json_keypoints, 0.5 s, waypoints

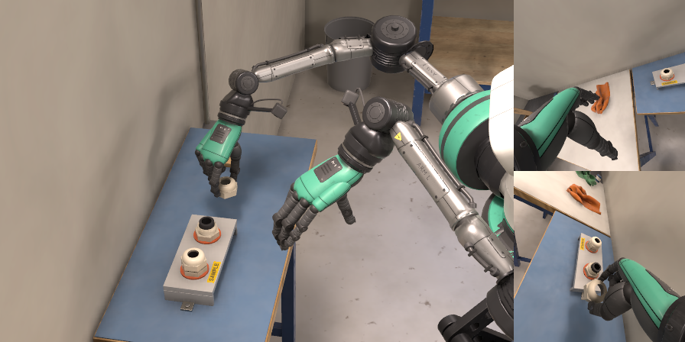R 533 -425 117, -1 0 -100, 78 63 0, 27, tips 15 18 124, 14 74 125, 6 45 62, -10 43 56, -22 42 51. L 487 0 344, 0 0 -100, -100 0 0, 96, tips 15 12 123, 21 -106 124, 4 -106 125, -13 -107 122, -28 -104 102. Camera 844 957 1243, -21 -76 -61, -96 29 -3
{"right": {"points": [533.8, -425.3, 236.6, 514.8, -439.5, 116.7, 551.3, -410.1, 116.6], "thumb": [15.0, 17.5, 124.3], "index": [14.4, 73.6, 125.2], "middle": [6.2, 45.3, 62.4], "ring": [-10.0, 42.9, 55.9], "little": [-21.9, 42.0, 50.9]}, "left": {"points": [487.1, -0.2, 464.4, 429.1, -0.2, 344.4, 545.1, -0.2, 344.3], "thumb": [15.1, 12.0, 123.1], "index": [21.1, -105.7, 124.2], "middle": [4.0, -106.2, 125.3], "ring": [-12.5, -106.9, 121.6], "little": [-28.1, -104.4, 102.2]}}

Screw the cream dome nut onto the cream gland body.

{"right": {"points": [590.7, -368.4, 233.8, 579.6, -378.5, 113.7, 602.7, -356.6, 113.9], "thumb": [16.1, 34.5, 121.2], "index": [16.6, 57.1, 121.5], "middle": [6.3, 44.5, 62.8], "ring": [-10.3, 42.5, 56.0], "little": [-21.6, 42.1, 50.7]}, "left": {"points": [487.4, -0.2, 464.3, 429.3, -0.3, 344.4, 545.3, -0.2, 344.3]}}
